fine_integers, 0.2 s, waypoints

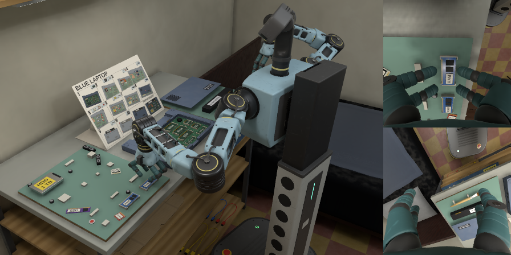R 300 -291 1043, 0 0 -100, 20 98 0, 112, tips 19 -66 131, 19 66 131, -19 66 131, -19 -66 131. L 251 467 860, 1 0 -100, -97 -25 0, 30, tips 19 23 109, 19 -23 109, -19 -23 109, -19 23 109. Base. Camera -622 1084 1740, 61 -59 -53, -69 -72 0
29979,-29102,104331,3122,31259,-2,11170,1855,-6588,13114,1857,6572,13121,-1857,6571,13121,-1857,-6573,13120,25082,46700,85975,-24813,19250,-93,3002,1857,2302,10915,1857,-2320,10928,-1857,-2307,10915,-1857,2296,10904,0,0,0

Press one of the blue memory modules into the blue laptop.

30106,-29170,104306,2910,31268,12,11170,1855,-6583,13116,1857,6567,13122,-1857,6567,13122,-1857,-6567,13122,24650,47116,84975,-24815,19239,3,2991,1857,2338,10909,1857,-2376,10949,-1857,-2363,10936,-1857,2268,10891,12,-41,-1
